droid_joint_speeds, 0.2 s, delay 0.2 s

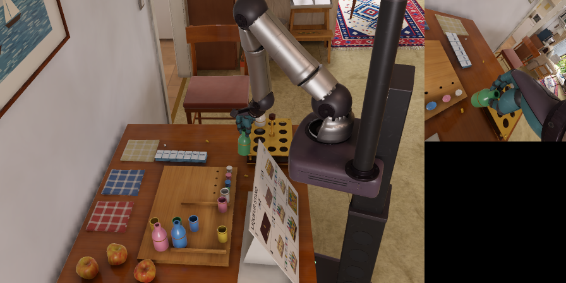R joints 5 46 -19 133 5 -31 23, 395 -170 197, 0 0 -100, 74 -67 0, 15, tips 15 33 124, 24 63 125, 6 62 125, -10 42 56, -22 42 51. Torso joints 837. Base. Camera -72 1106 1200, 34 -72 -61, -92 -38 -7

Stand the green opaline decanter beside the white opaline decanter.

[0.79, 0.11, 0.18, -0.51, -0.80, 0.20, 0.10, 1.00, 0.000, 0.000, 0.000, 0.000, 0.000, 0.000, 0.000, 0.000, 0.000, 0.000, 0.000, 0.000, 0.000, 0.000, 0.000, -0.003, 0.000, 0.000, 0.00]
